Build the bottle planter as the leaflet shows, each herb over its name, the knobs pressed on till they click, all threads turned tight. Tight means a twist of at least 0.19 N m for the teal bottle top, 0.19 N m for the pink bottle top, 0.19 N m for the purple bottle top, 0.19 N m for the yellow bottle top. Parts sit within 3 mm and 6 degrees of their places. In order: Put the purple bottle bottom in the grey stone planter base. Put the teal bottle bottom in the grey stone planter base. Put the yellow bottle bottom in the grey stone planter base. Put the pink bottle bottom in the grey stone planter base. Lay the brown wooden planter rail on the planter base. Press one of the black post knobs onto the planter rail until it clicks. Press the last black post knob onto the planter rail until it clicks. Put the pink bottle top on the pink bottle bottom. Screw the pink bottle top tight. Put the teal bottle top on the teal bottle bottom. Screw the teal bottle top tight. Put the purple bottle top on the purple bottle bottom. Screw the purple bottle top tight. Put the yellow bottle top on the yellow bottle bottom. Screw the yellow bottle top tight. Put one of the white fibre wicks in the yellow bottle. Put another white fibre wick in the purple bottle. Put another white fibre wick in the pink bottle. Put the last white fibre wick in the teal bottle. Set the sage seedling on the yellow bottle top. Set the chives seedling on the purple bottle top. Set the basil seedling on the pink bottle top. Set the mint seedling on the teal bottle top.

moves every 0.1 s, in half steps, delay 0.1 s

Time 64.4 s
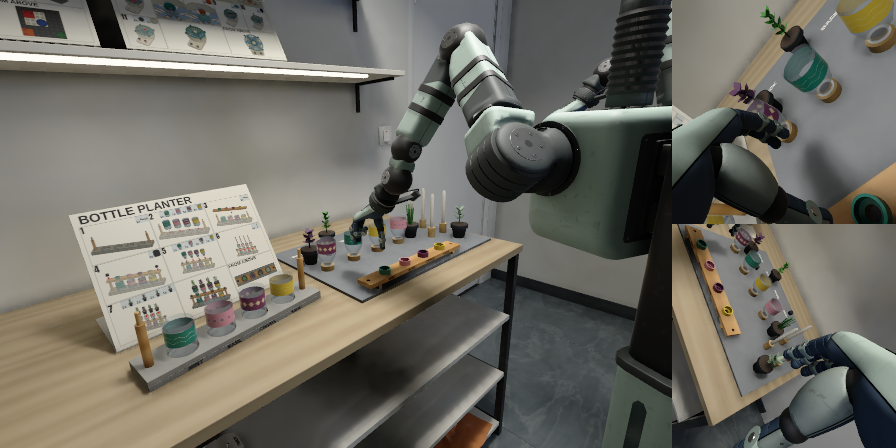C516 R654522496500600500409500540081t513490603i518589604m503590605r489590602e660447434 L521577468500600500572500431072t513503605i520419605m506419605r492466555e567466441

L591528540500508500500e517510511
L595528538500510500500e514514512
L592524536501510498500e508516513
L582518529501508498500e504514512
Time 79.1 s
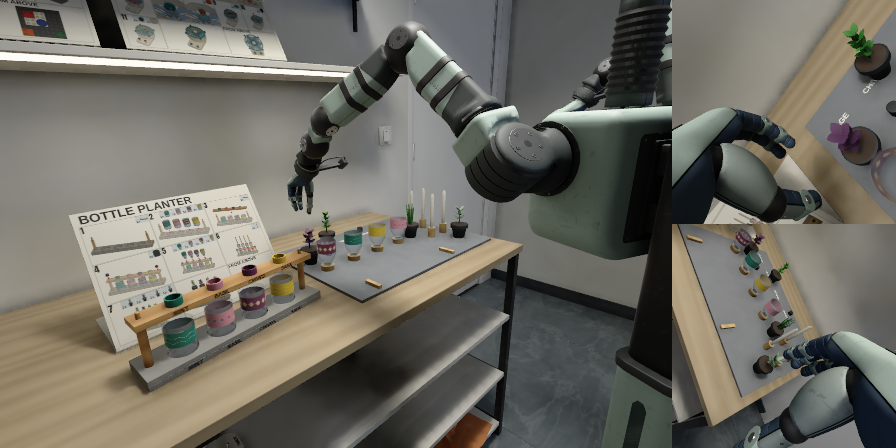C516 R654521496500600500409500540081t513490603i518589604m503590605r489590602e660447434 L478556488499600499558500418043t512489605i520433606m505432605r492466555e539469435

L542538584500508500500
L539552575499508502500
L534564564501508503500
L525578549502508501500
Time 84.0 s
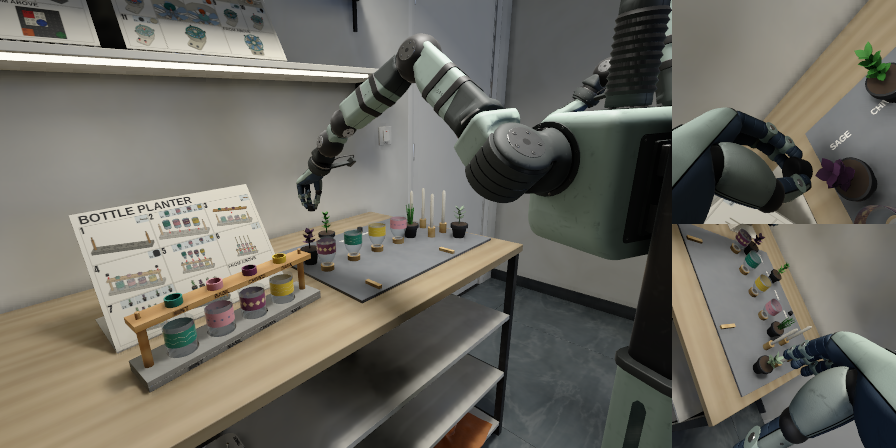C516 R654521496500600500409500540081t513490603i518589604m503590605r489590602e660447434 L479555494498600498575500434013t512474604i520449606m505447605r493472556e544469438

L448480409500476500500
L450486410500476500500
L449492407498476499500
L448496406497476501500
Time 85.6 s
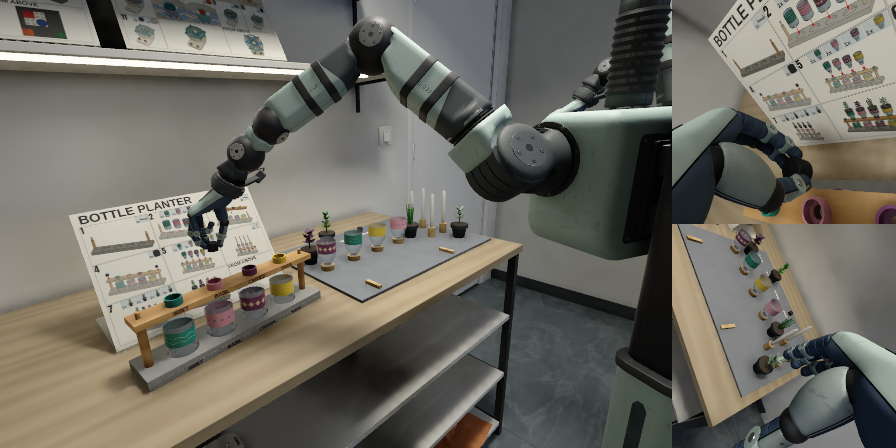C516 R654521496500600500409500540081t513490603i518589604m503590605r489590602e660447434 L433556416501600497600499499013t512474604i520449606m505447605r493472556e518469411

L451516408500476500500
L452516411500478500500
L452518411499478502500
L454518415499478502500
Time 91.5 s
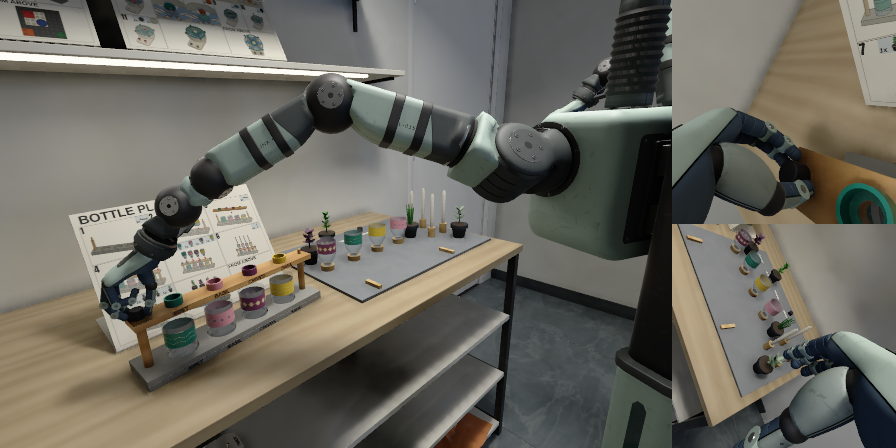C516 R654521496500600500409500540081t513490603i518589604m503590605r489590602e660447434 L411572381498600500595502531022t512480604i519447605m505444605r493472556e500492395

Lt500505500i500492500
Lt500501500r499497500
L504478501500504500500t500500501i500497501m500497501
L505446503500506500500t500503501i500495501m500495501
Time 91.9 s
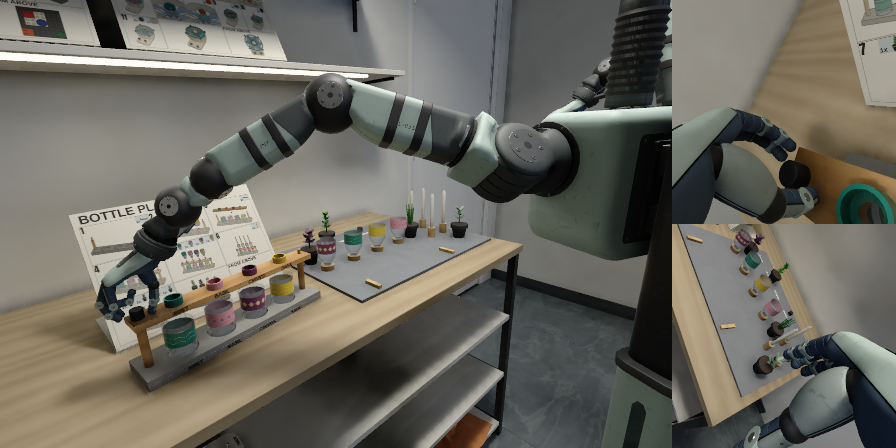C516 R654521496500600500409500540081t513490603i518589604m503590605r489590602e660447434 L411572381498600499595502531036t513486604i519437605m505437605r492467556e500492395

L510424514500510500500i500496500
L519420530500514500500t500502500
L531430550501518498500
L542446570501520498500
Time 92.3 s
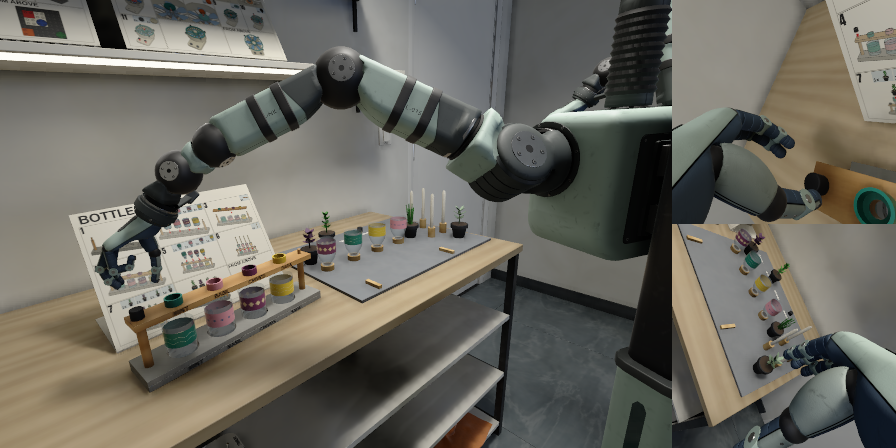C516 R654521496500600500409500540081t513490603i518589604m503590605r489590602e660447435 L413557386498600500597502522043t513489605i519433605m506432606r491467556e504482396

L547460583500522500500
L550472590500522500500
L553482592500522500500
L554490590501520498500
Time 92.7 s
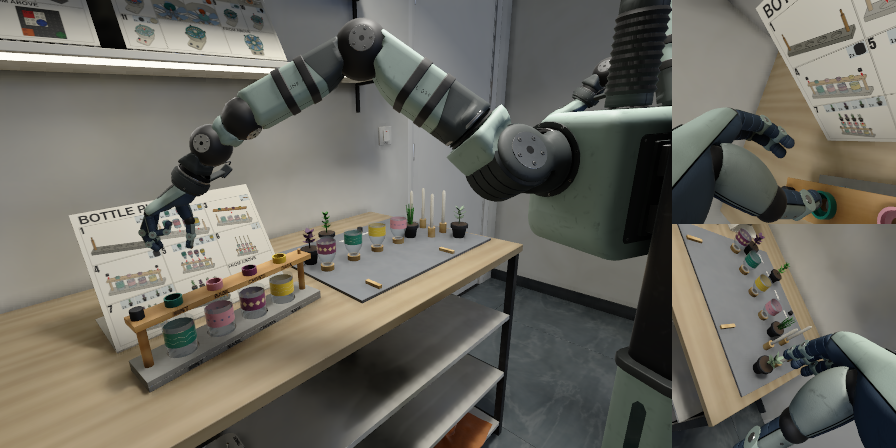C516 R654521496500600500409500540081t513490603i518589604m503590605r489590602e660447435 L423549405498600500600502506044t513489605i519433605m506432606r491467556e513471403

L555494593501522498500
L553498592500522500500
L555502593500522500500
L555506593501522498500
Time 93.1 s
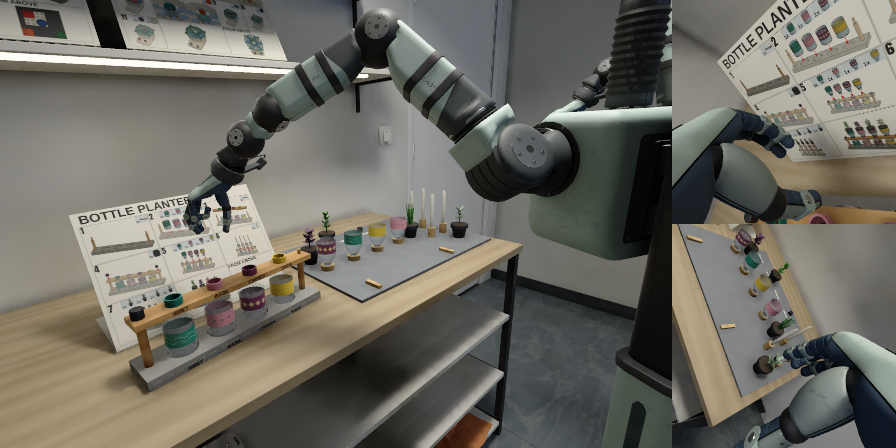C516 R654521496500600500409500540081t513490603i518589604m503590605r489590602e660447434 L435549425499600500599501490044t513489605i519433605m506432606r491467556e521466411

L554506595501522498500
L551508595500522500500
L549508594500522500500
L549508594501520498500
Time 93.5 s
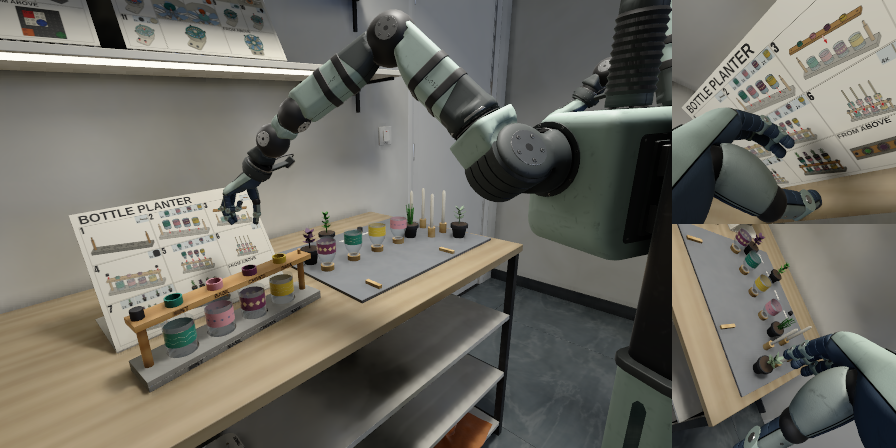C516 R654521496500600500409500540081t513490603i518589604m503590605r489590602e660447434 L446551446499600500596501473044t513489605i519433605m506432606r491467556e528465419

L548510596501520498500
L547510598500522500500
L544510595500522500500
L540510598500522500500
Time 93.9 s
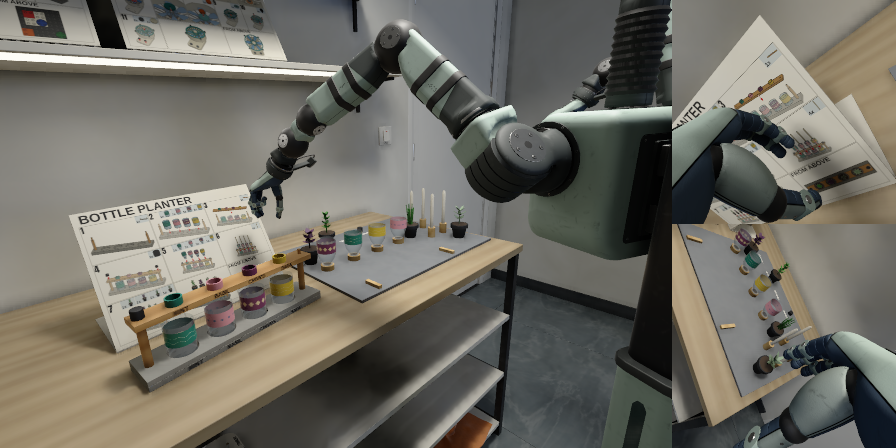C516 R654521496500600500409500540081t513490603i518589604m503590605r489590602e660447434 L456553467500600500591500459044t513489605i519433605m506432606r491467556e532467427

L537510598500522500500
L536510600500522500500
L533508600501522498500
L529508602503522499500
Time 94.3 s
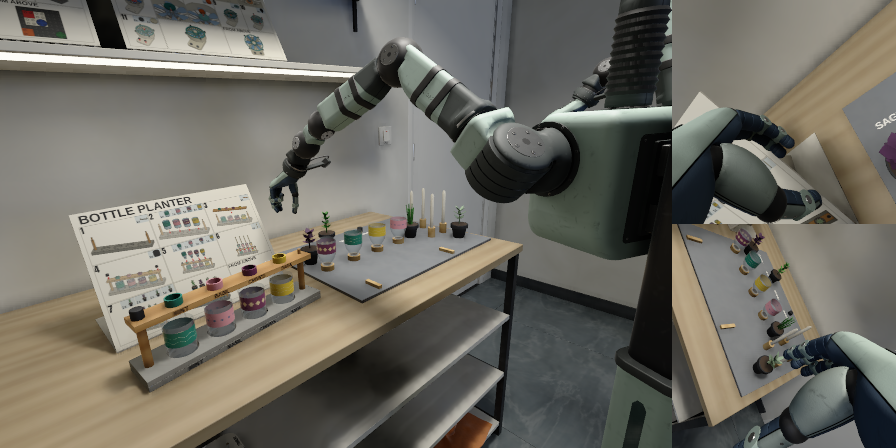C516 R654521496500600500409500540081t513490603i518589604m503590605r489590602e660447434 L464556489500600500583500444044t513489605i519433605m506432606r491467556e535472435

L521508597502520501500
L516506593500518500500
L510504570500514500500
L504500529
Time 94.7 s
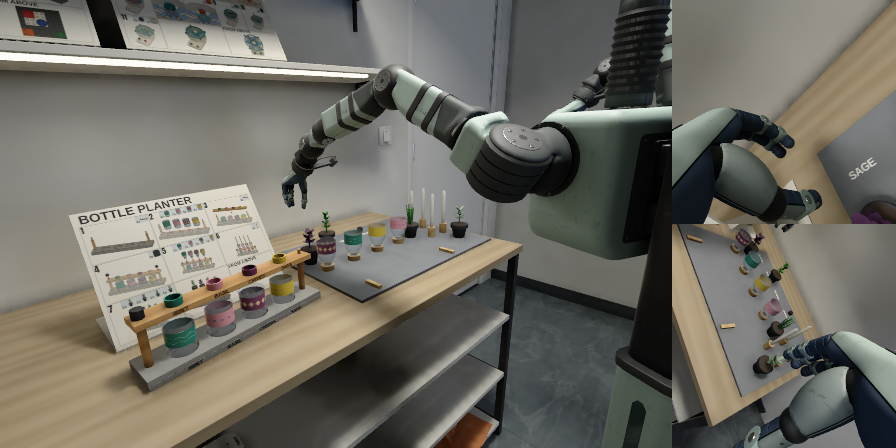C516 R654522496500600500409500540081t513490603i518589604m503590605r489590602e660447434 L468558510501600500574499433044t513489605i519433605m506432606r491467556e533483443

hold
hold
hold
hold
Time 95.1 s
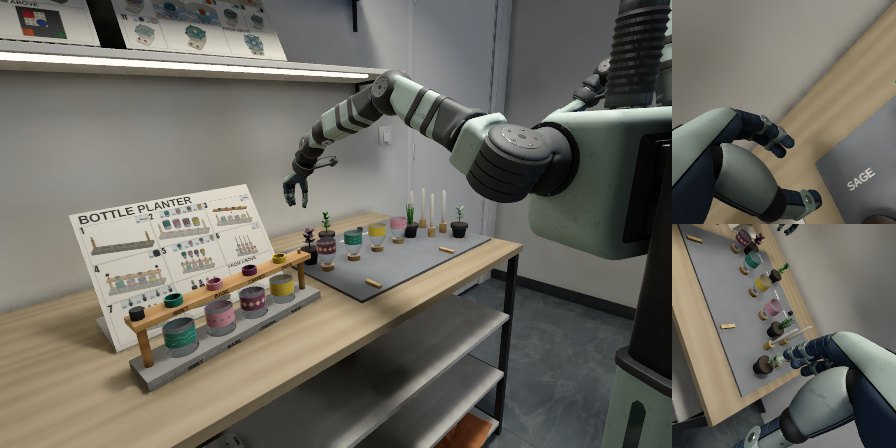C516 R654521496500600500409500540081t513490603i518589604m503590605r489590602e660447434 L469558512501600500573500432044t513489605i519433605m506432606r491467556e532485444

L503500499
L500500500
hold
hold
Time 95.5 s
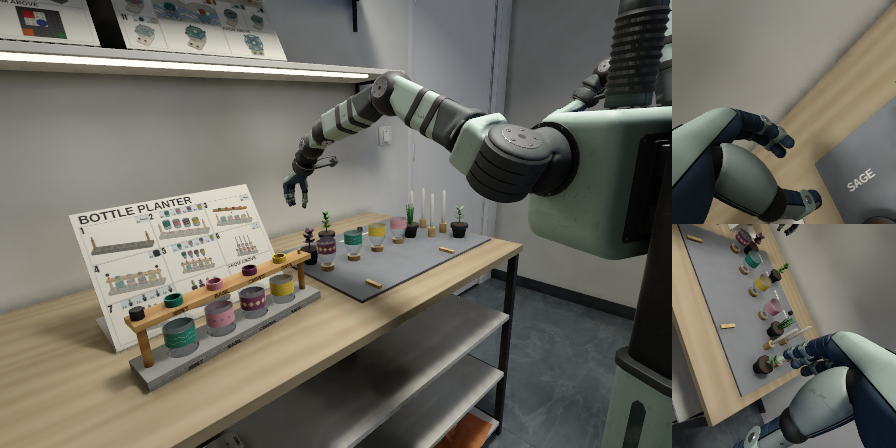C516 R654522496500600500409500540081t513490603i518589604m503590605r489590602e660447434 L468558513501600500573500432044t513489605i519433605m506432606r491467556e532486444

hold
B502499496
B508496483
L504500501 B515491465
B522486450
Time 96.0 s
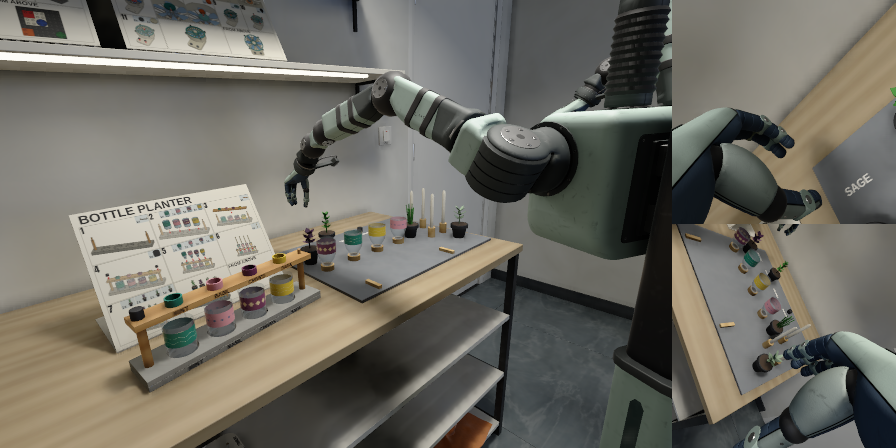C516 R656521496500600501409500542081t513490603i518589604m503590605r489590602e661447435 L471558516501600500572500430044t513489605i519433605m506432606r491467556e533486448

B526483441
B528482437
B526484440
B521487451
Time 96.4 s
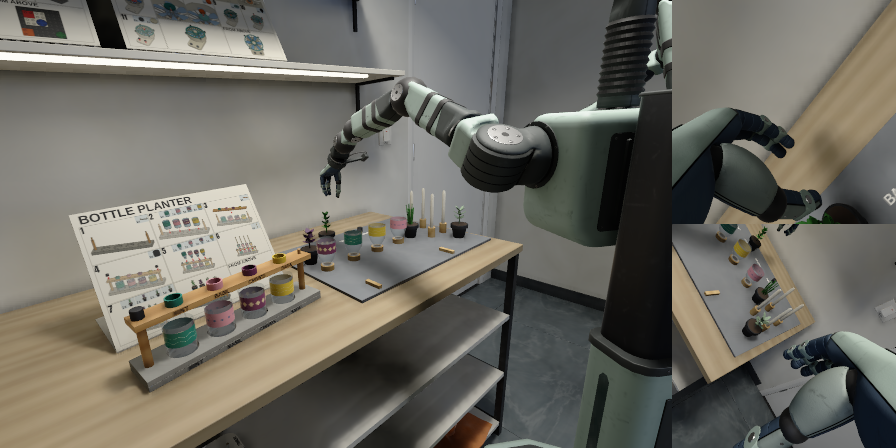C516 R679522503500600500418500557081t513490603i518589604m503590605r489590602e673447440 L500559554501600500559499419044t513489605i519433605m506432606r491467556e549486474

B515491465
B507496483
hold
hold
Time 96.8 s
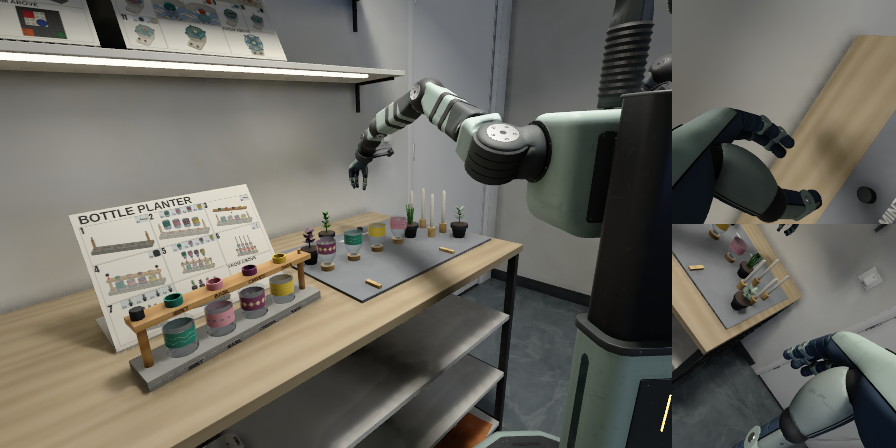C516 R694522503499600500425500566081t513490603i518589604m503590605r489590602e680447441 L521558574500600500550500413044t513489605i519433605m506432606r491467556e561485489

hold
hold
hold
hold
